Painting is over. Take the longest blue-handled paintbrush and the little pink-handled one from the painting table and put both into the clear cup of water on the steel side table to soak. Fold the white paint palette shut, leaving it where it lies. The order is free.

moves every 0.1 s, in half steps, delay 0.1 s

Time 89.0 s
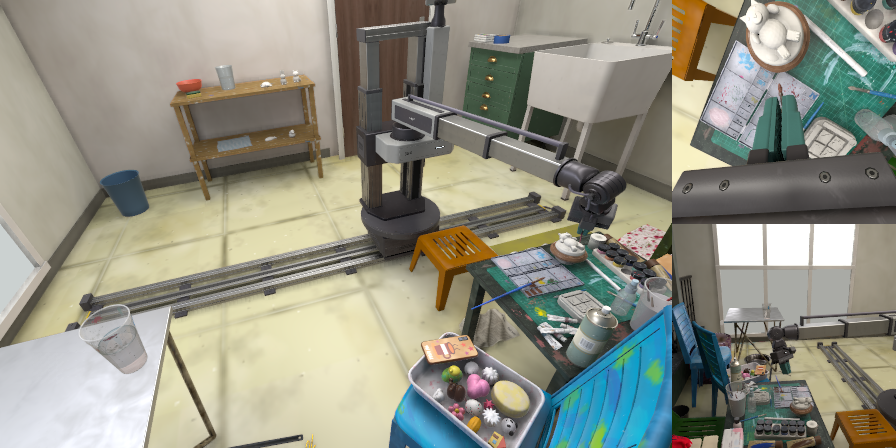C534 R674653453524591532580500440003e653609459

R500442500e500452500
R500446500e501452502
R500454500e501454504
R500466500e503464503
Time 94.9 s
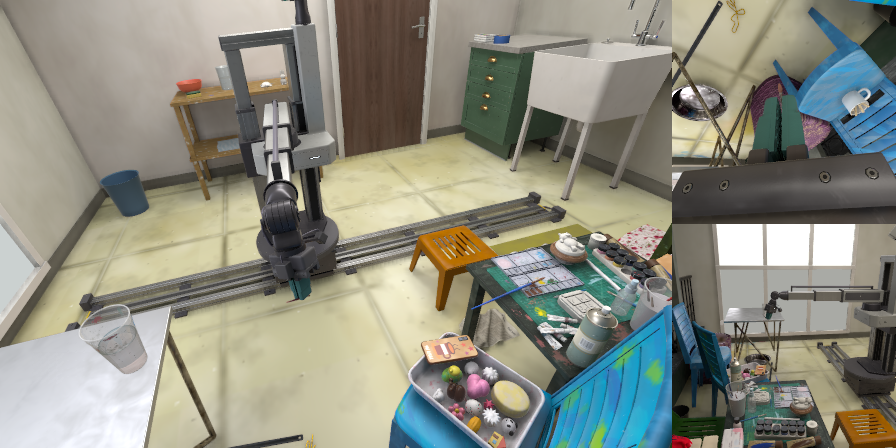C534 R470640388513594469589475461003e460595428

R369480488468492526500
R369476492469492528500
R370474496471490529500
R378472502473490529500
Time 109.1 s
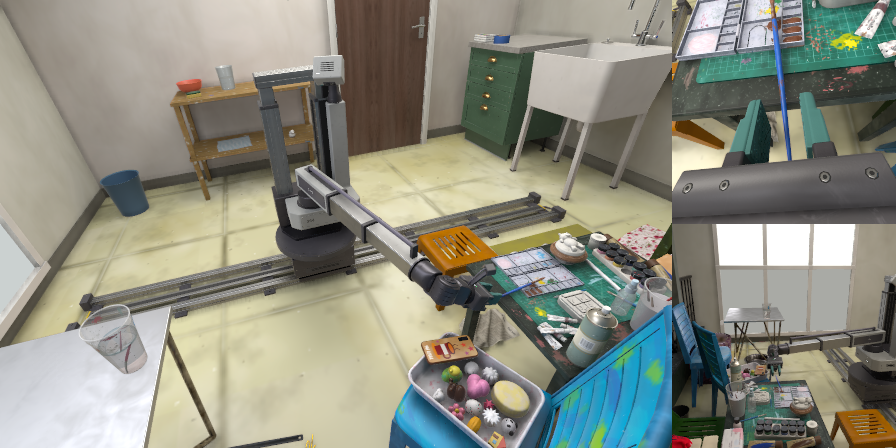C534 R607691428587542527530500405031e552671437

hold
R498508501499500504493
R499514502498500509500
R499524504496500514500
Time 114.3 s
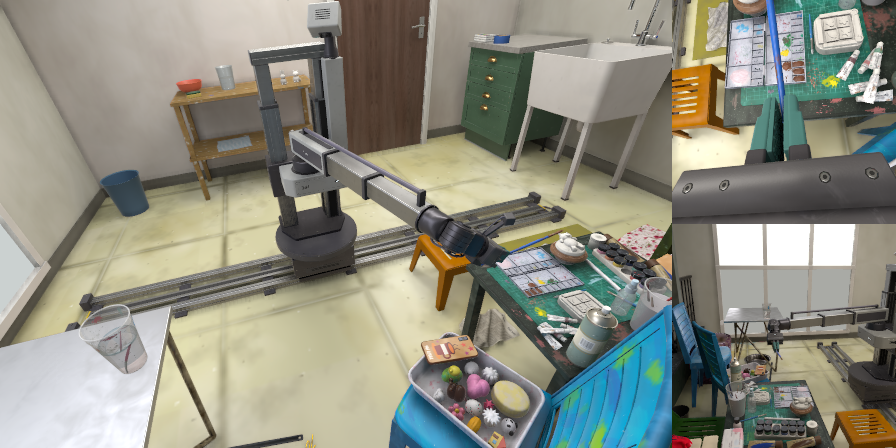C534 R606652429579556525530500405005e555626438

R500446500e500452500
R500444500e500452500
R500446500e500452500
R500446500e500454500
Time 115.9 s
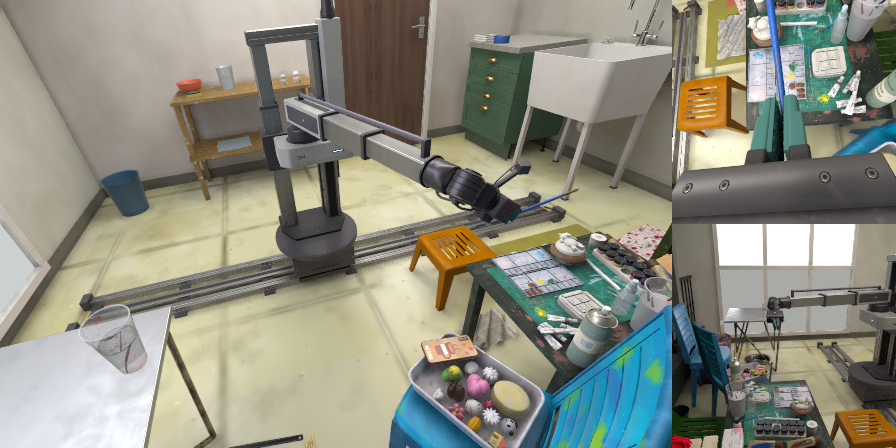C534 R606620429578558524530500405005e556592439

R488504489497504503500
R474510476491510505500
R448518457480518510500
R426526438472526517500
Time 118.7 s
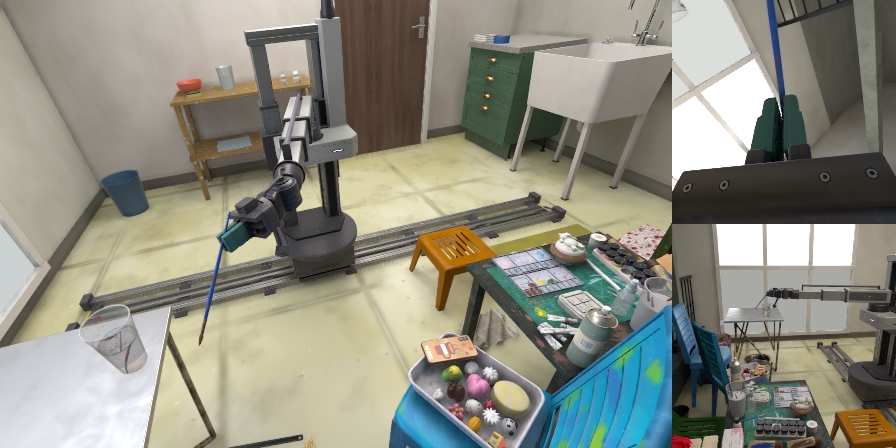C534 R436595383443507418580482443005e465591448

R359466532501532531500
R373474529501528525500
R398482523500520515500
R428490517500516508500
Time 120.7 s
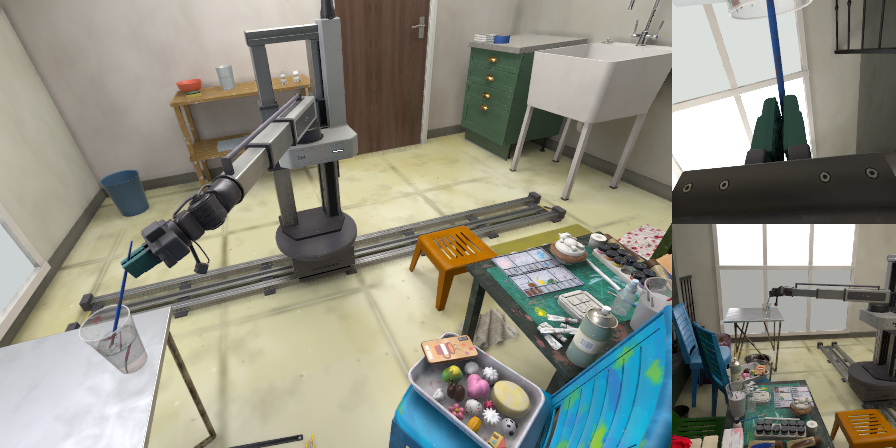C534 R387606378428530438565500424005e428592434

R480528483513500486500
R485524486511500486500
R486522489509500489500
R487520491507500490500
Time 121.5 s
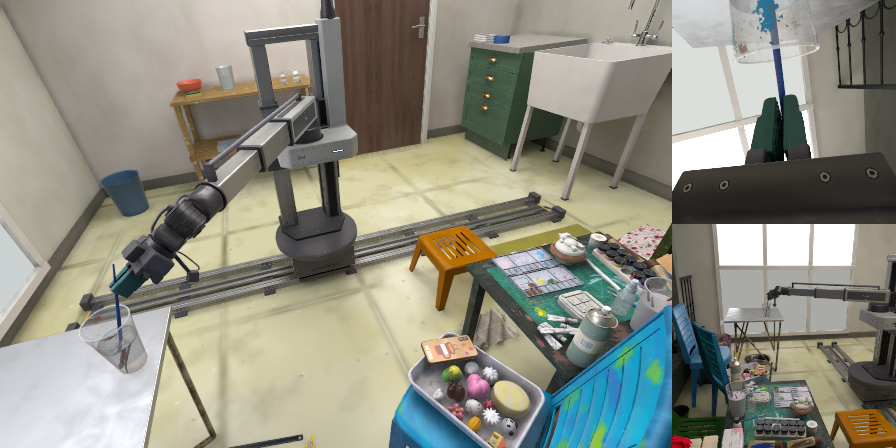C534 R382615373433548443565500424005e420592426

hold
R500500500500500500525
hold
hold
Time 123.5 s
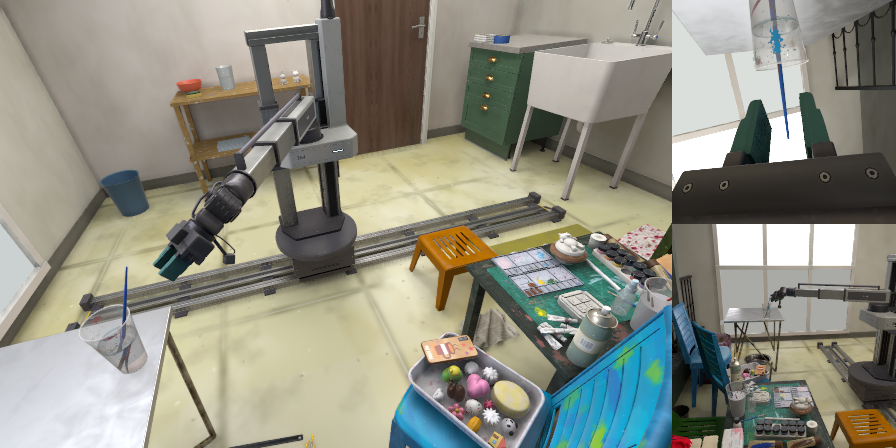C534 R401616388435549442565498424030e435592439

R612534499498500463500
R626544482499502454500
R636546473499502448500
R645546470502502443500
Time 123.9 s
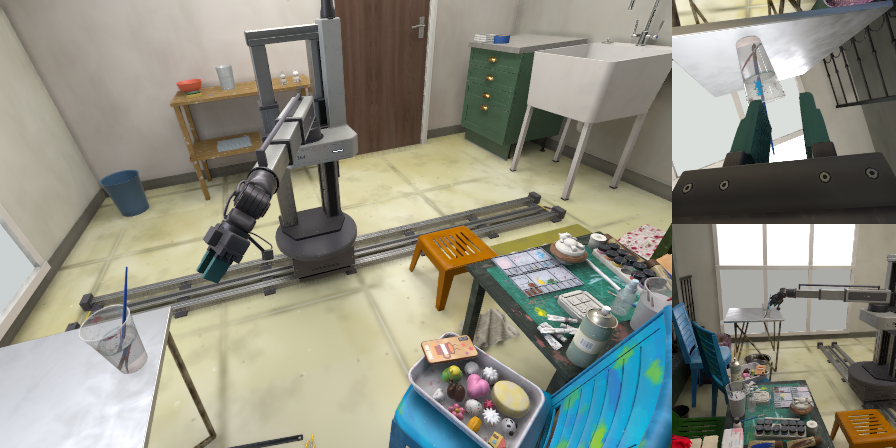C534 R425623388449563442562480424030e449592441

R649542474504500443500
R648536480507500446500
R652530485508500448500
R654526491510500449500
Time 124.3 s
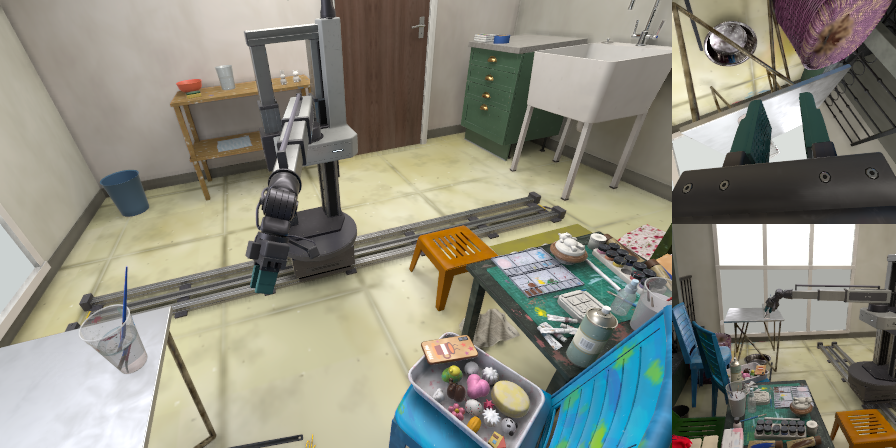C534 R455630383476580445550461422030e464592436

R655522495512500449500
R656516500514498448500
R656510505515498450500
R653506512518498453500
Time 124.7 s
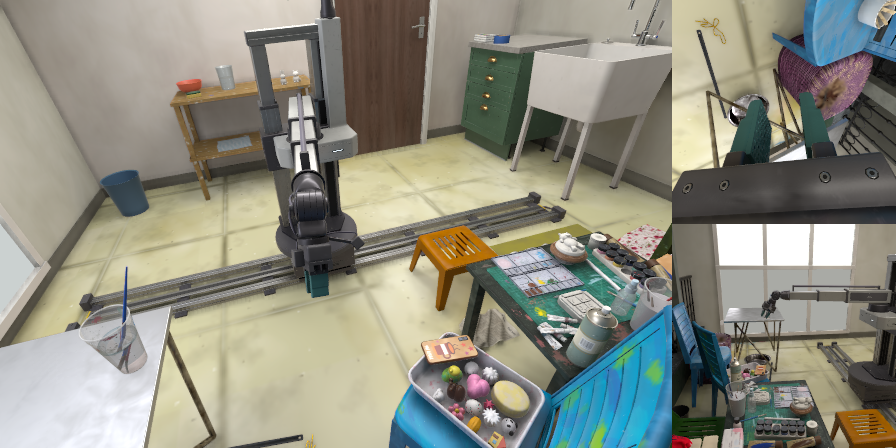C534 R486634383505588452534453419030e479592432

R654500514518496453500
R656494521520496453500
R653490524520496455500
R650484529523494456500
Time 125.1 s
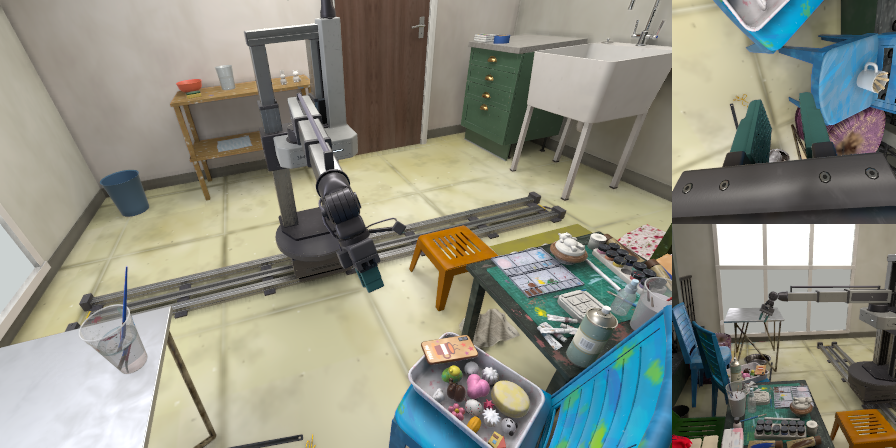C534 R517634388533587464521456413030e494592429

R649478532525492455500
R649474538526492455500
R645468541527492457500
R645462547528490459500
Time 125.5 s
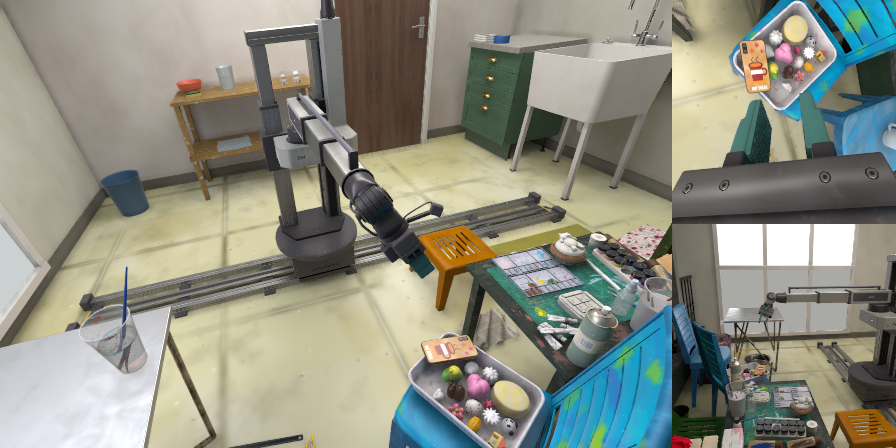C534 R547630395559578481514467407030e509592428

R642456550530490460500
R638452553532488459500
R635448557532488459500
R623446556531488462500
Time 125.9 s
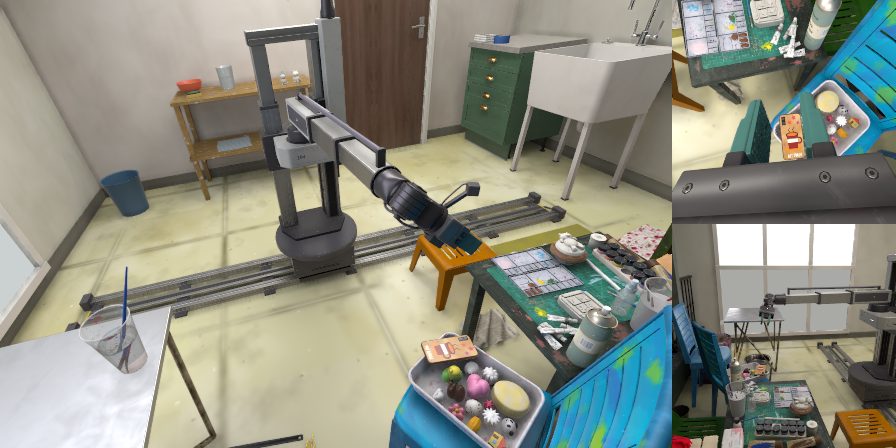C534 R576621406579561501514483402030e526591429

R609446554529486464500
R585454542523488472500
R559464531517492478500
R532478516509496487500
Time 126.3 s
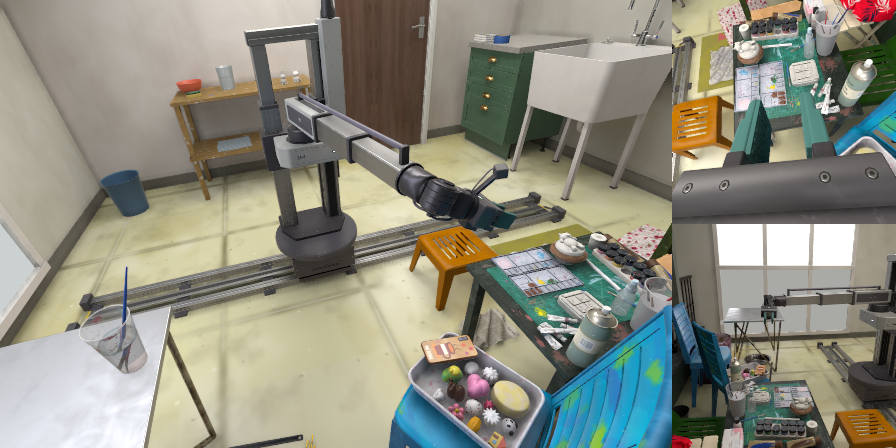C534 R596612416589542517520498402030e540591430

R512490505505498494500
R502498499
hold
hold
B500507500
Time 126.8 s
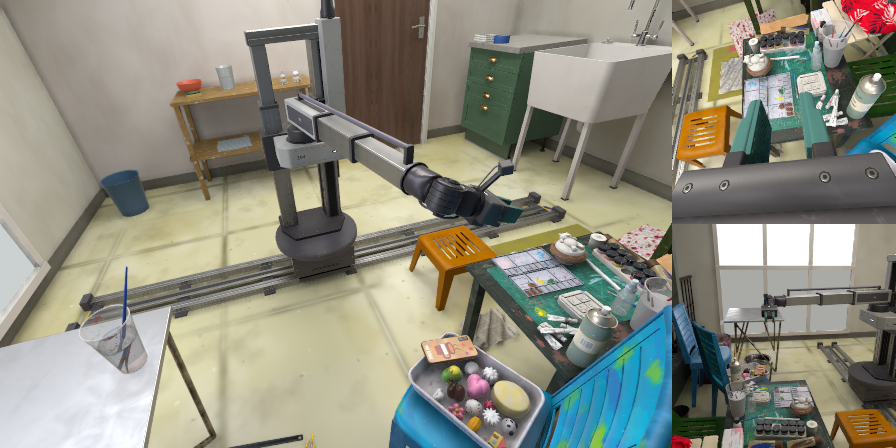C534 R598610418590538520521500402030e543591430

B500520500
B500536500
B501549500
B501558500
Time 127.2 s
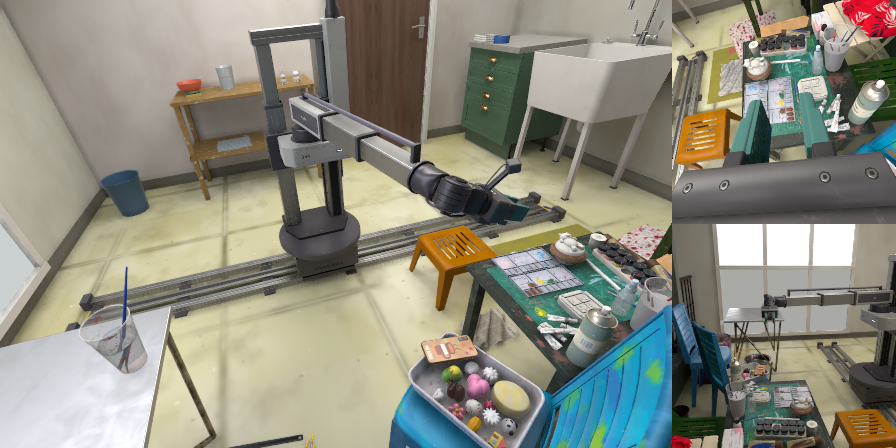C534 R605610420590538520521500402030e550591432

B500563500
B500565499
B500561499
B500554500
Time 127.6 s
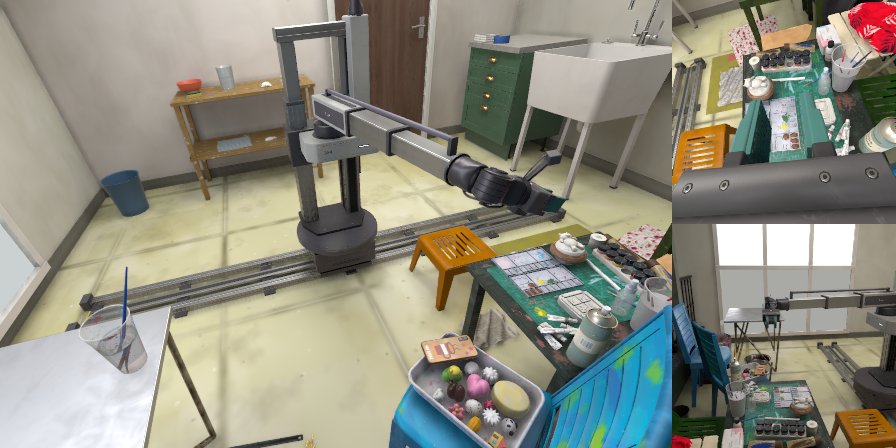C534 R629610426590538519521500402030e574591439

B500544500
B500532500
B500516500
hold
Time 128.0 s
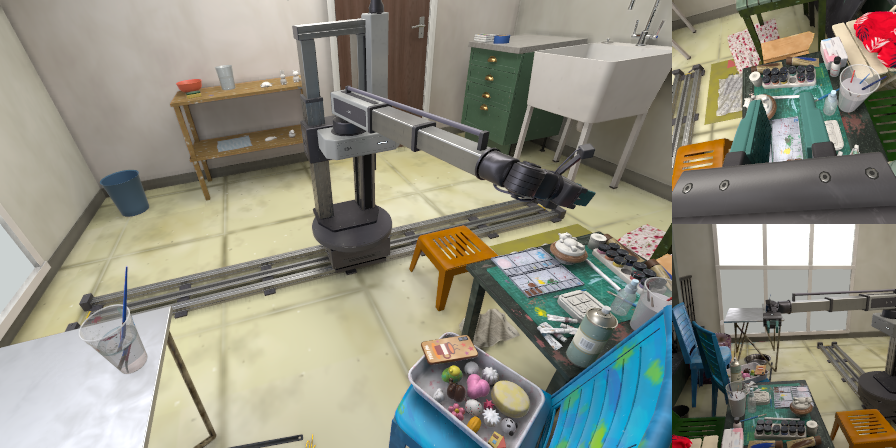C534 R648610431590538519521500402030e592591444

hold
hold
hold
hold
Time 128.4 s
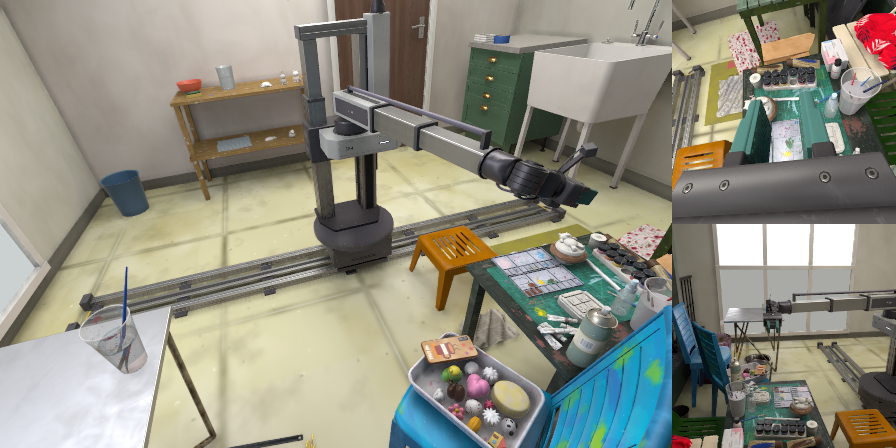C534 R648610432590538519521500402030e593591444

hold
R500504500
R500512500e500512500
R500522500e500522500
R500530500e500530500
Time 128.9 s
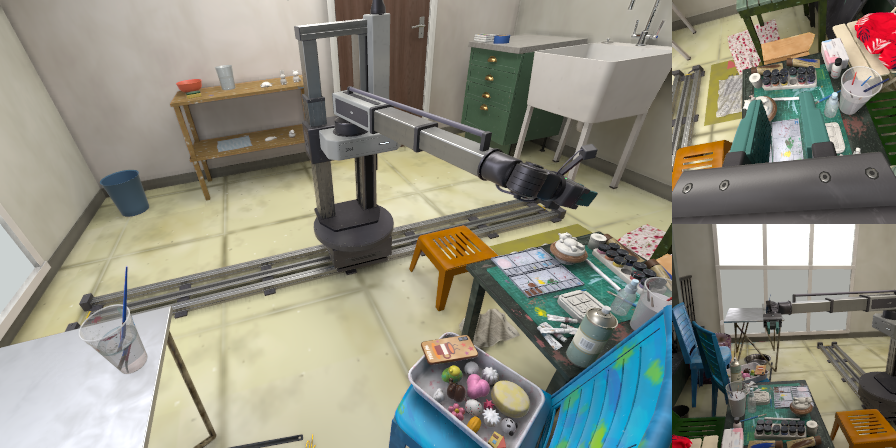C534 R648612432590538519521500402030e593592444

R500540500e500538500
R500548500e500544500
R500554500e502548499
R500560500e502548501
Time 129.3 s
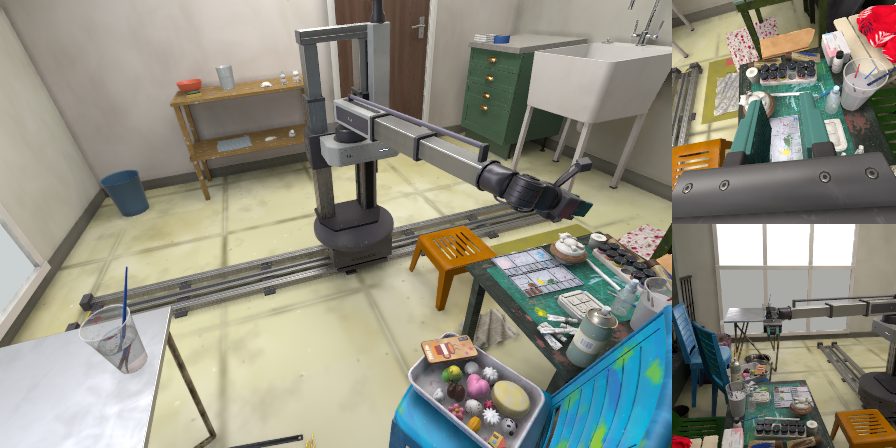C534 R648620432590538519521500402030e593600444

R500560500e502546501
R500556500e502546499
R500554500e500548500
R500552500e500546500
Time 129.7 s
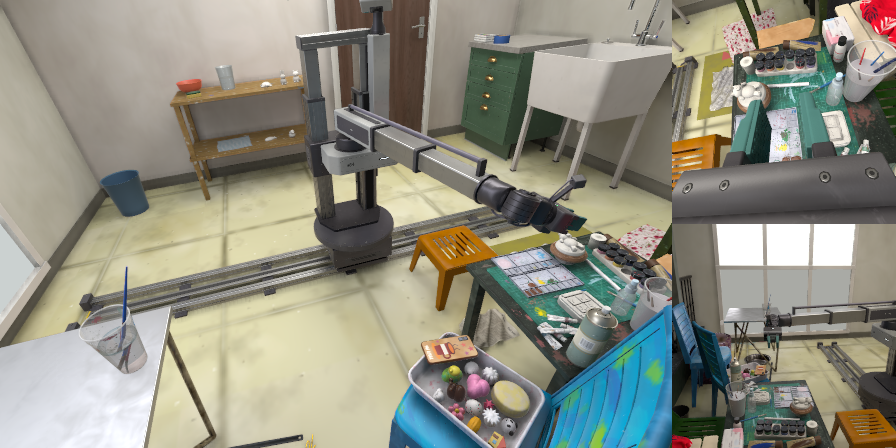C534 R648631432590540519521500402030e594610445

R500556500e500546500
R500556500e500546500
R500556500e500546500
R500554500e500546500
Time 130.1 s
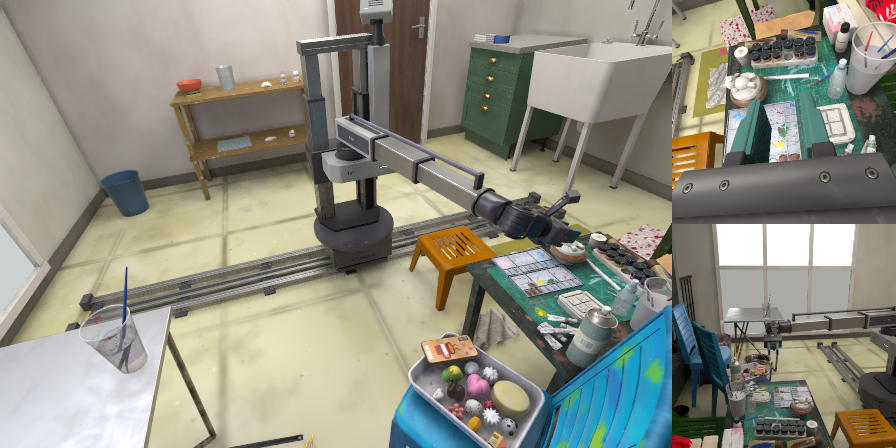C534 R648641432590540519521500402030e594620445

R500554500e500546500
R500552500e500548500
R500552500e500546500
R500552500e500546500
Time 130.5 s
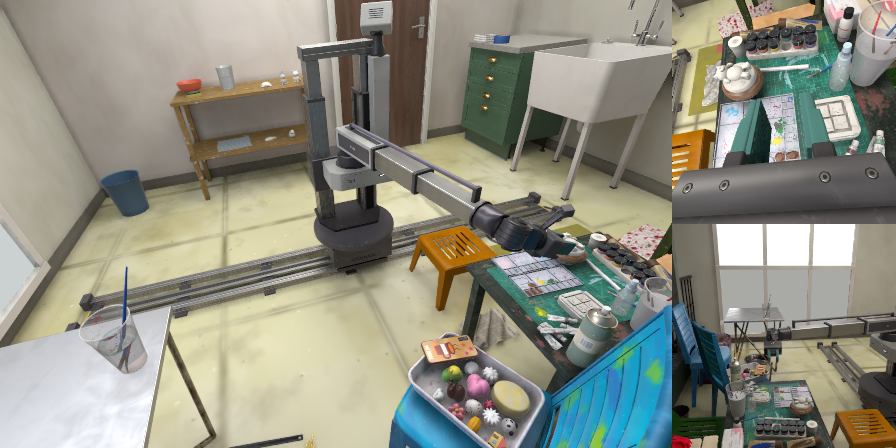C534 R648651432590540519521500402030e594630445

R500556500e500548500
R500556500e500548500
R500554500e500548500
R500554500e500548500
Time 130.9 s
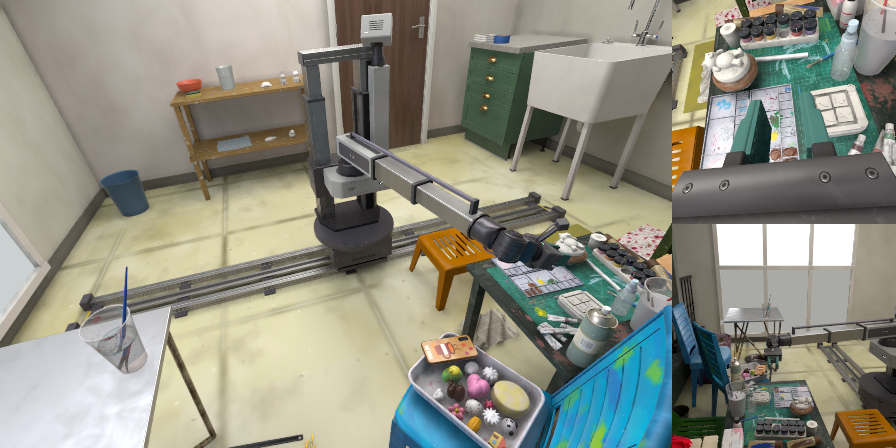C534 R648661432590540519521500402030e594640445

R500554500e500546500
R500554500e500548500
R500552500e500548500
R500554500e500546500
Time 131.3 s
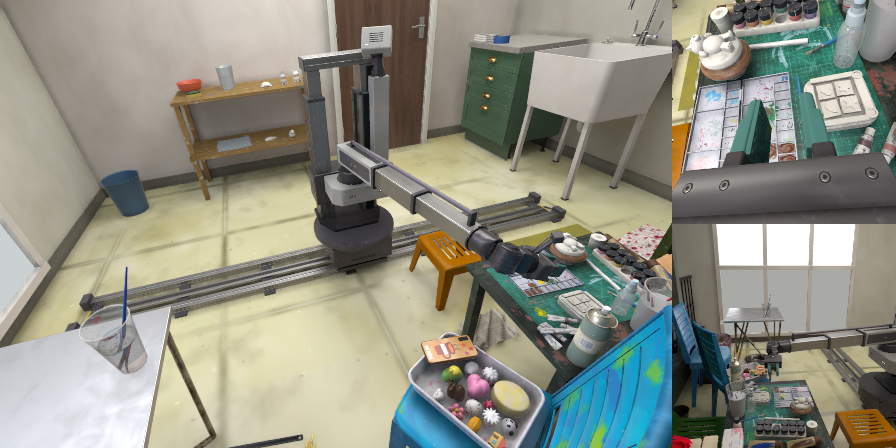C534 R648671432590540519521500402030e594650445

R500554500e500546500
R500554500e500548500
R500548500e500548500
R500540500e498546499
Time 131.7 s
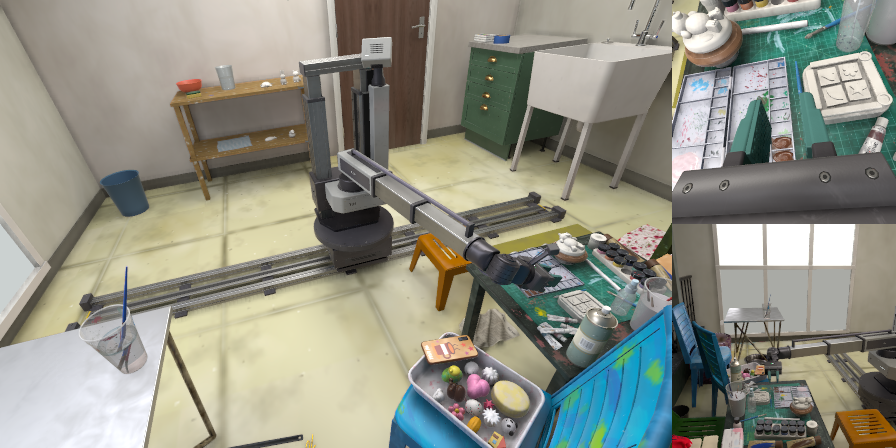C534 R648681432590540519521500402030e594660445

R500532500e498536499
R500520500e500522500
R500508500
hold
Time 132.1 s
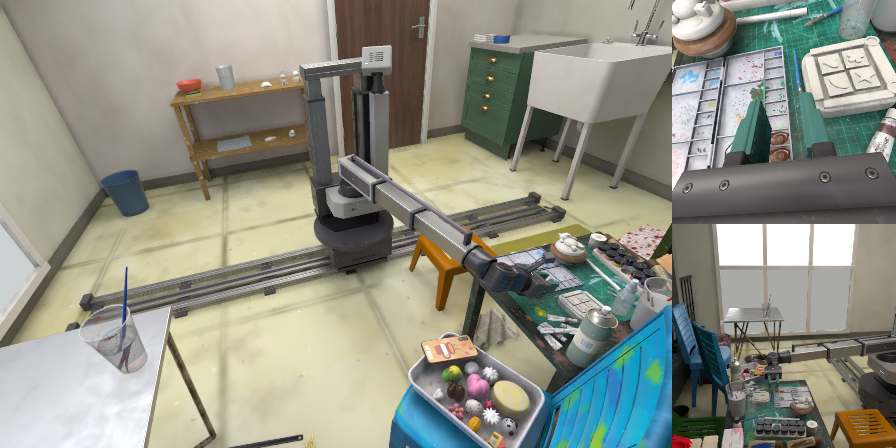C534 R648686432590538519521500402030e593668445

hold
hold
R500504500499500502482
R502510501499500504500
R502516501498500509500
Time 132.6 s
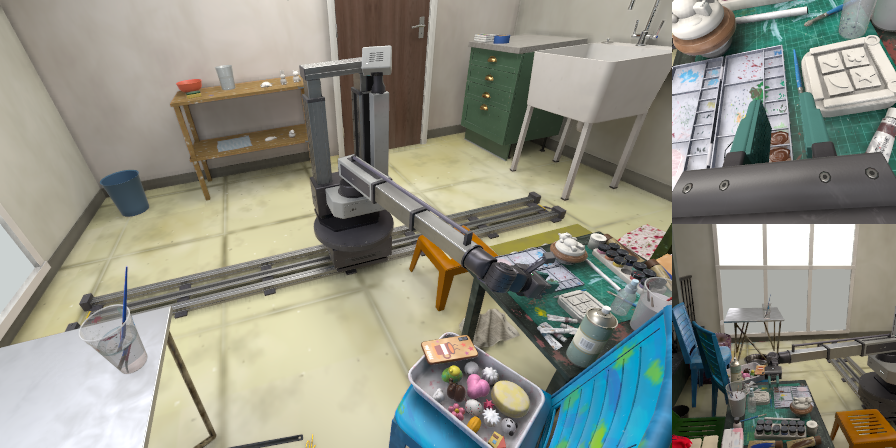C534 R648687432590539519521500402030e593668445

R504520501497500511500
R502520501496500514500
R502520501496500514500
R502518501498500513500
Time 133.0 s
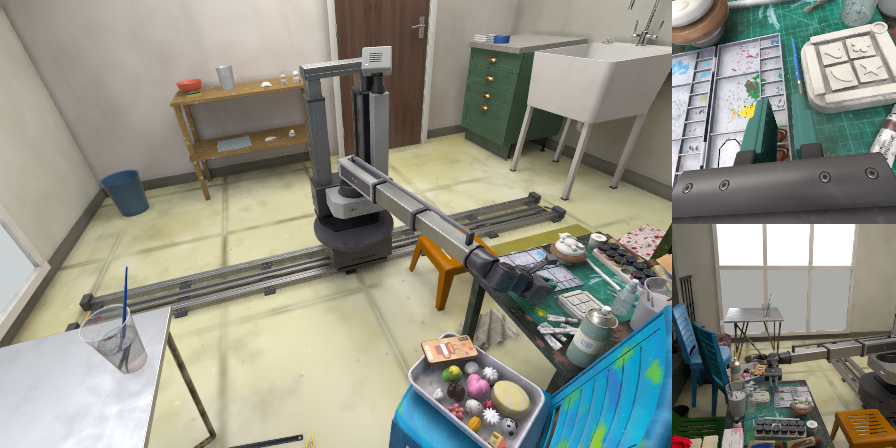C534 R649690432587545519521500402013e595668445

R502514499499500511500
R500510500498500509500
R500508500
R500504500499500504500
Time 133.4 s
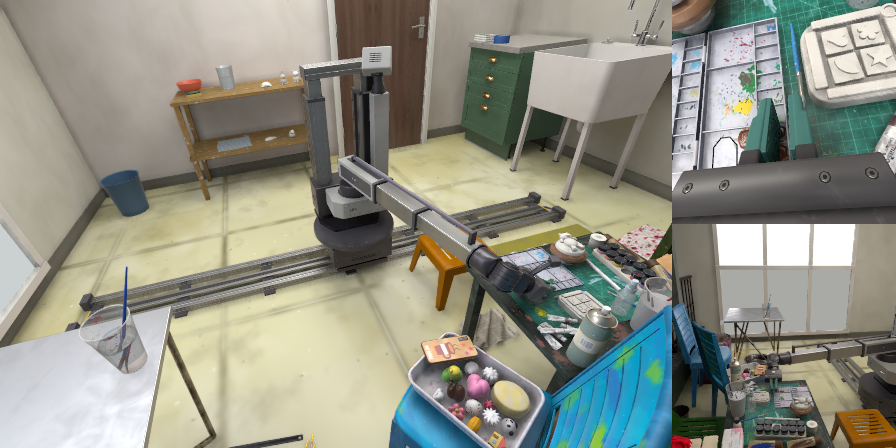C534 R649693432584552518521500402012e597668445

R500504500501500502500
R500500500
hold
R500500500500500500497
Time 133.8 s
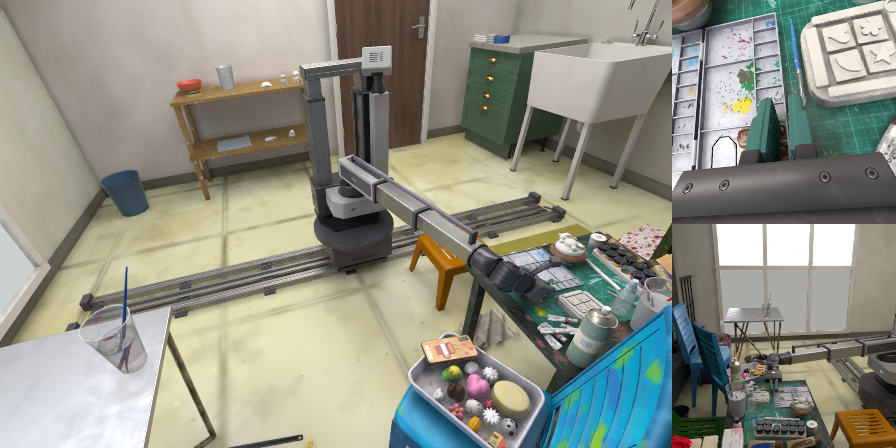C534 R650694432583553518521500402012e598668446

hold
hold
hold
R500500500500500500497
hold
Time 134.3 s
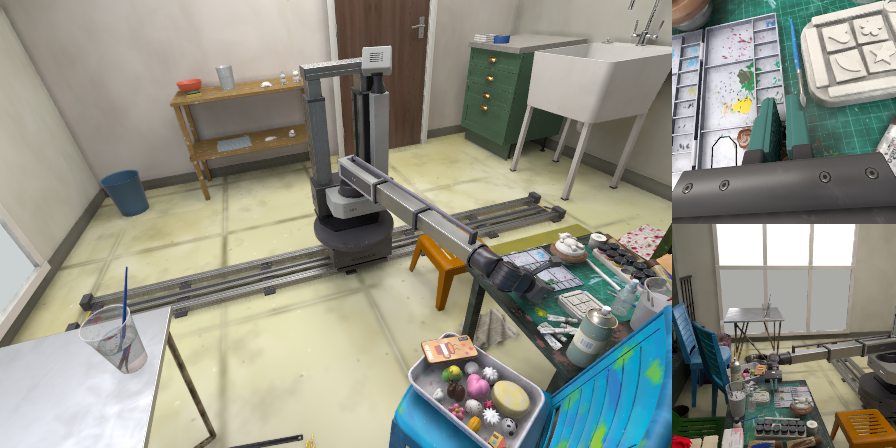C534 R649694432583553518521500402008e598668446

hold
hold
R500496500495500497500
R498490501489500491500
R492480502481498485500
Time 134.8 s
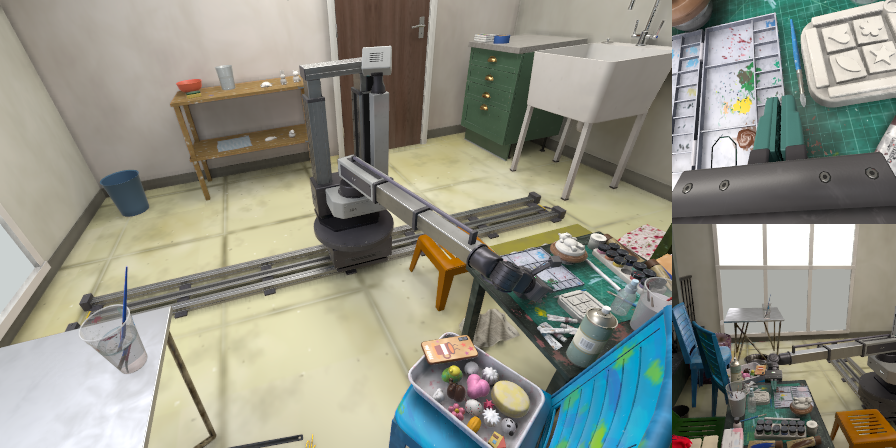C534 R650694432583553517521499402002e597668446

R488474503473498479500
R485468506468496476500
R484468509466496475500
R482468511464496475500
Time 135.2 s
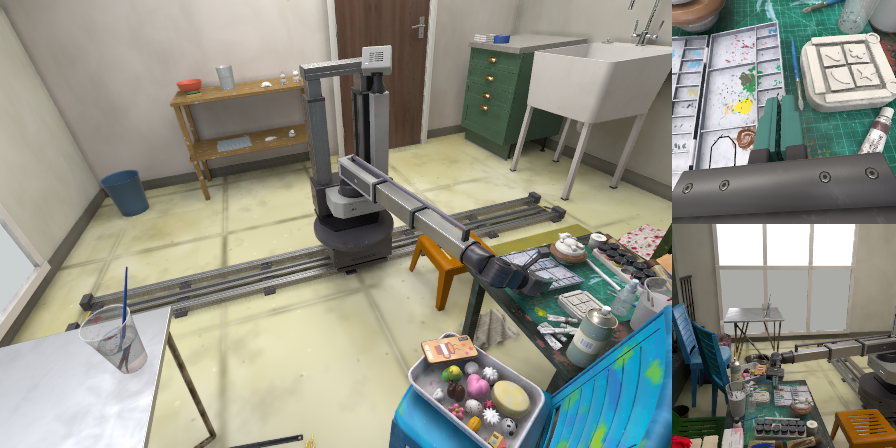C534 R648689433589544510521480404002e593668450

R483468513464494477500
R484470515462494478500
R487472518461494480500
R490472522461494482500
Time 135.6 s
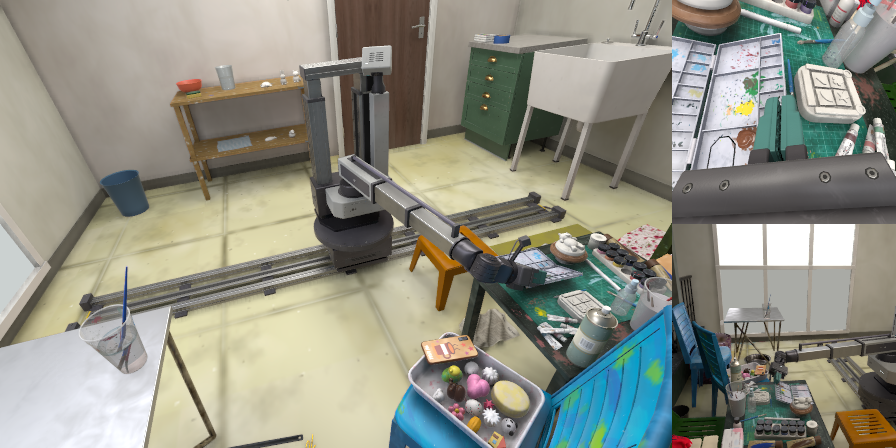C534 R644682435595530504519452414001e587668456

R490472524460494485500
R493476525461494486500
R493478527461496488500
R495484524466496489500
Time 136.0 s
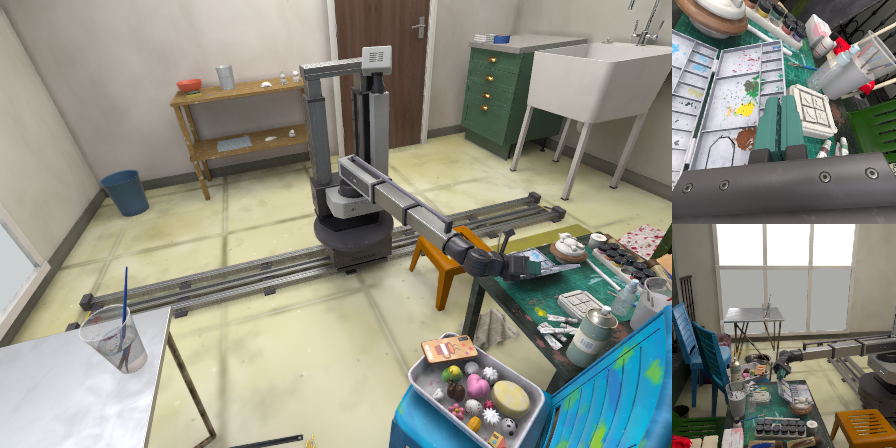C534 R642677440598520501515429432002e583668462

R497488520475498493500
R499494511486498496500
hold
hold
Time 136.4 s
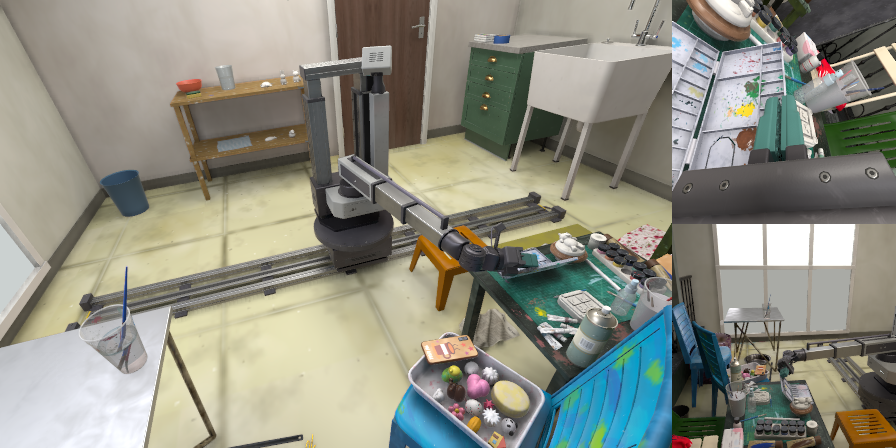C534 R641675444599514499512416447001e582668467

hold
R499498504495500497497
R497494511486500496500
R496490522474500495500
R494484531463500494508
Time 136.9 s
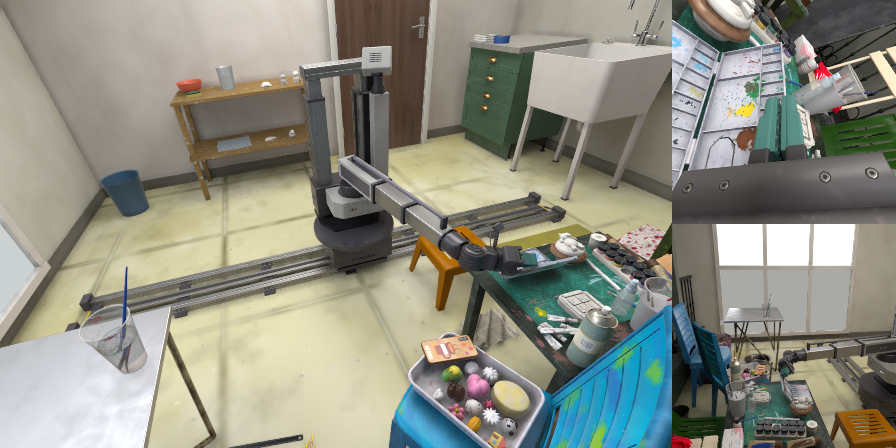C534 R641674445599513499510414450002e582668468

R494482535458500491500
R492480538455500490500
R492480538454500491490
R492478538454500491508
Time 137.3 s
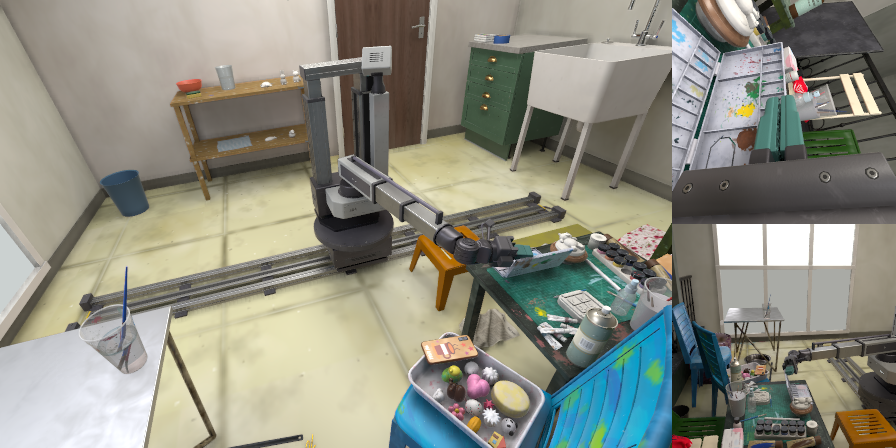C534 R639671452600506496505403477001e580668476

R492478538454500491500
R492480536457500489500
R494484531464500492490
R496488522473500493508
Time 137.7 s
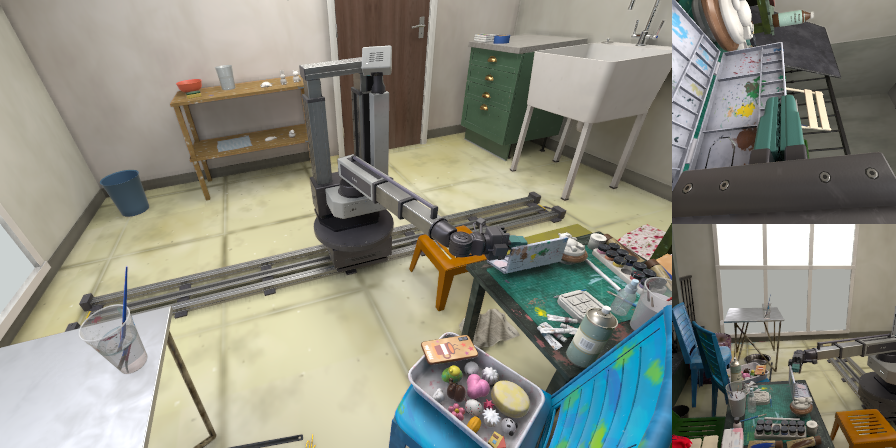C534 R638667459600498495498400509001e578668484

R498492513484500496500
hold
R500500500499500498490
R500500500500500500508
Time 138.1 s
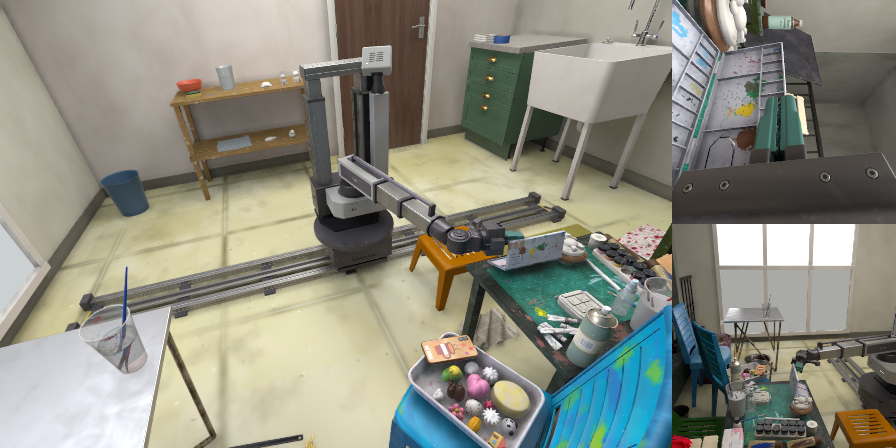C534 R637665463600494495495403522001e577668487

R500500500
R500498500500500500500
R500500500500500500490
R500500500500500500508
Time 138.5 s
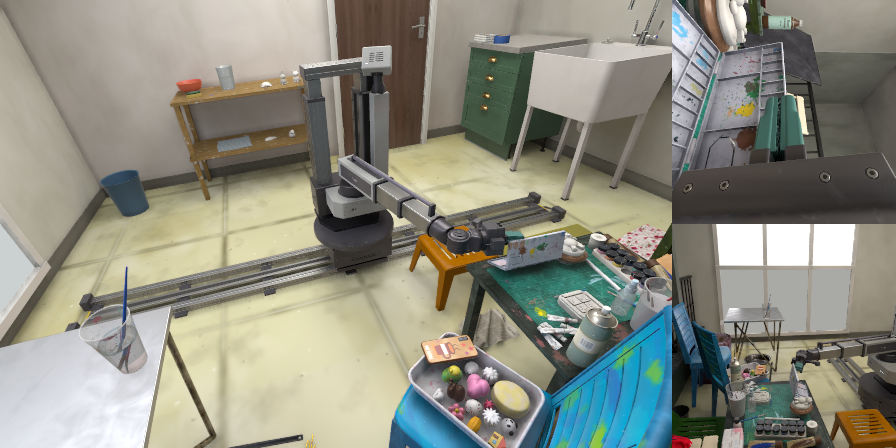C534 R637665462600494495495403522001e577668487

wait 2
R500504500
R500518500e500520500
R500534500e500536500
R500544500e500544500
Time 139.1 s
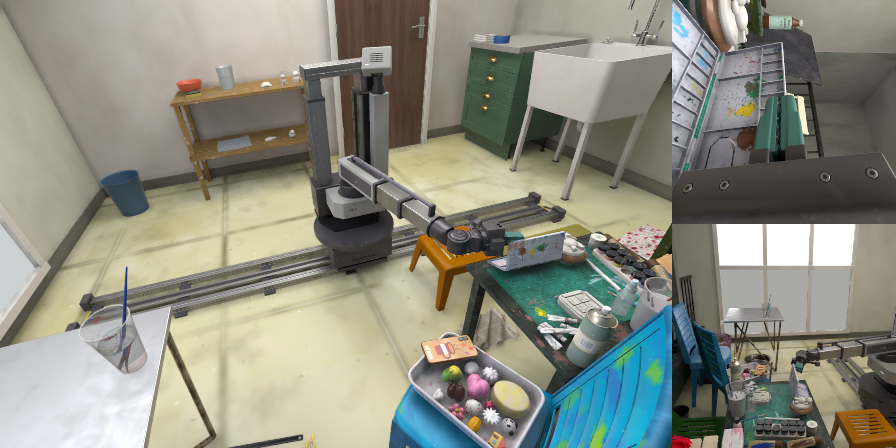C534 R637666462600494495495403522001e577669487

R500540500e500540500
R500524500e500526500
hold
hold
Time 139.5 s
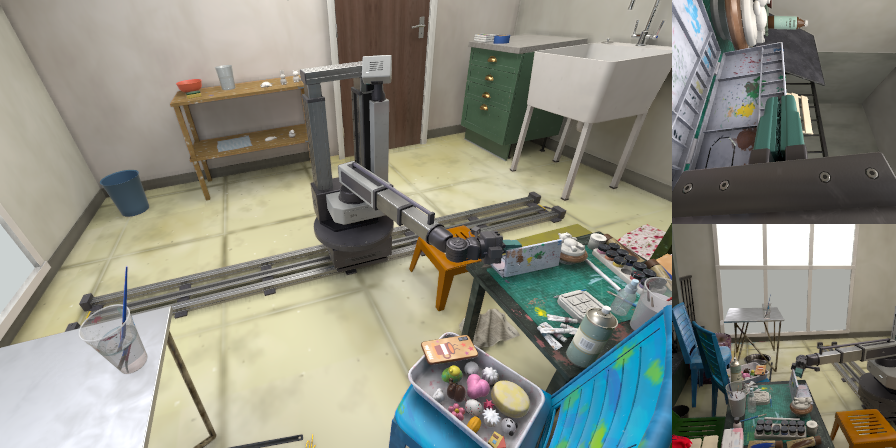C534 R637674462600494495495403522001e577677487

hold
hold
R500500500500500500525
hold
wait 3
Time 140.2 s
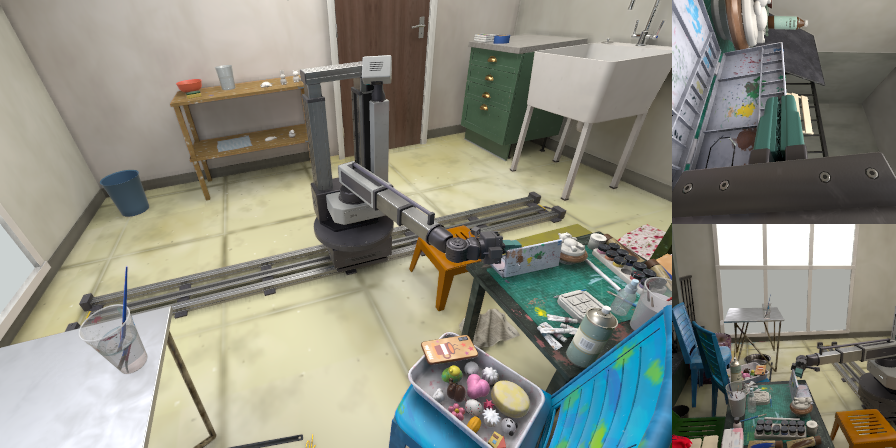C534 R637674462600494495495403522001e577676487

hold
hold
hold
hold
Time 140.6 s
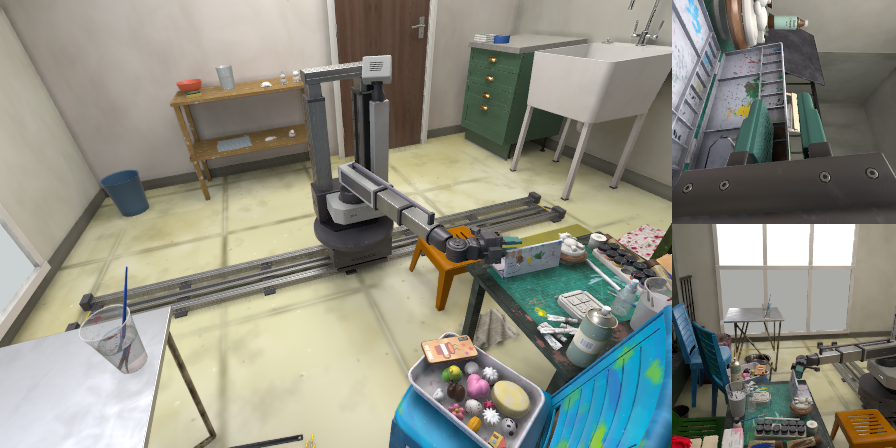C534 R637674462600494495495403522026e577676487

hold
R498498501510498497514
R495494504522494496500
R491490505540486493500
R488488503554482493500
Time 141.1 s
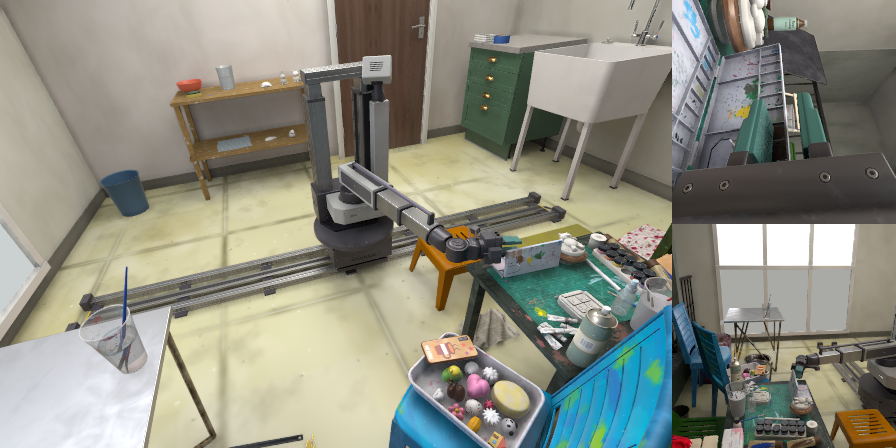C534 R637673463600493497494401515028e577676486

R489488497563480494500
R489490491563478496500
R490492486562478499500
R490492486565478500500
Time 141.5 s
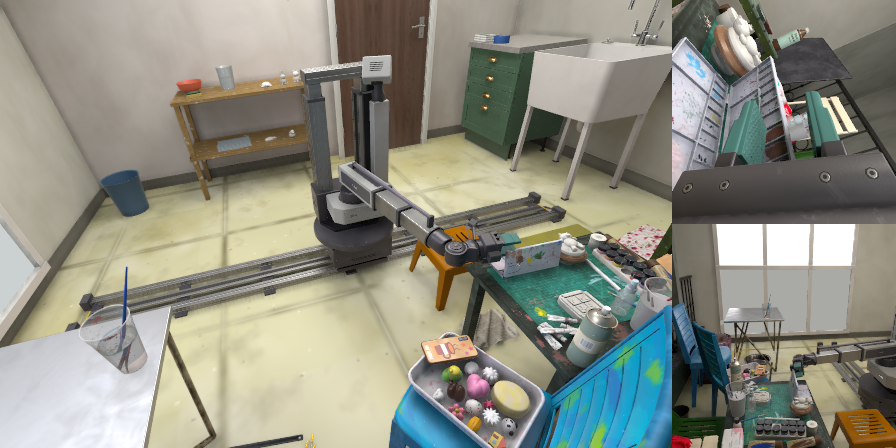C534 R634671462599489507491404473040e575676481

R492494486566480504500
R493498483564480506500
R497502482564482511500
R497504484562484513500
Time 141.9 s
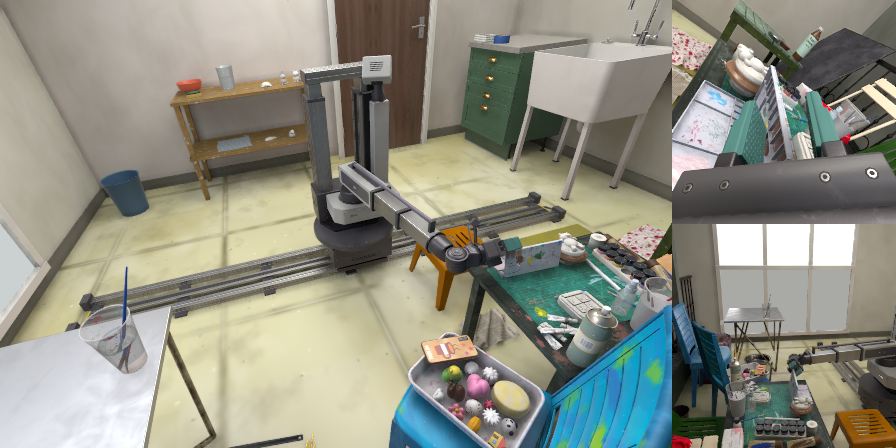C534 R633670459598486515500426433040e574676474

R498508494554488513500
R497512505542492515500
R497516520521494515500
R496518530503498512500
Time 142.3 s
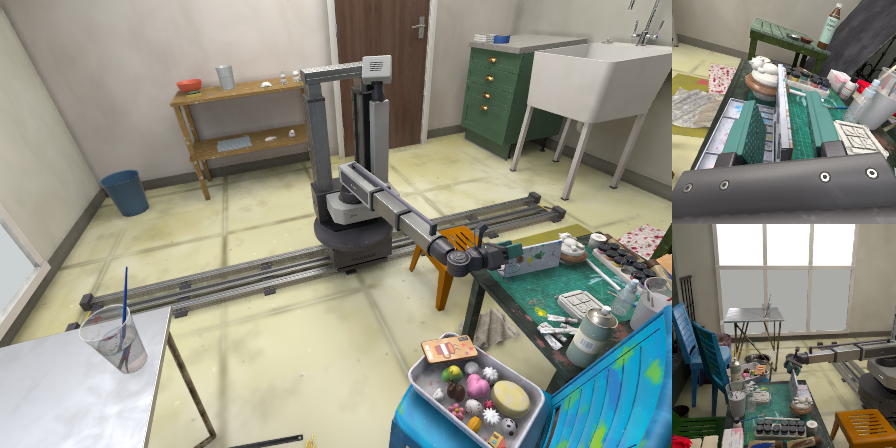C534 R632671458597489520513457411040e574676471

R496518537492500509500
R495520539490500509500
R495524535489500512500
R497528532489500514500
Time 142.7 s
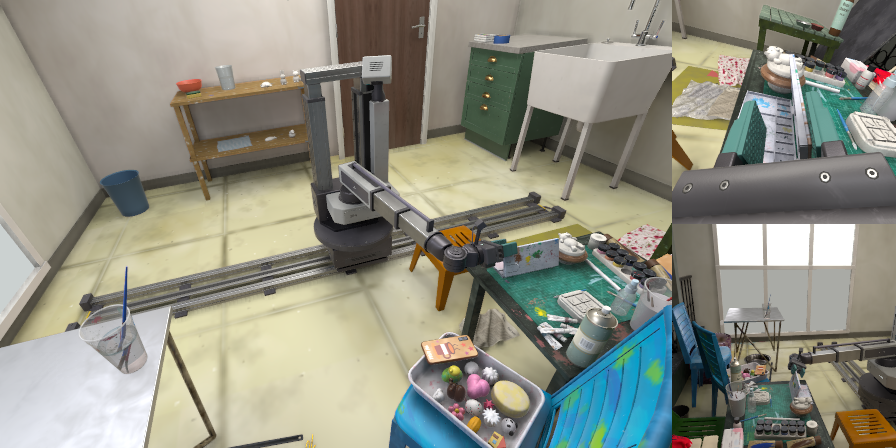C534 R631675465598497521517457411040e573676477

R498532530492500517500
R500534527497500520500
R500534527506502521500
R498532528512502521500
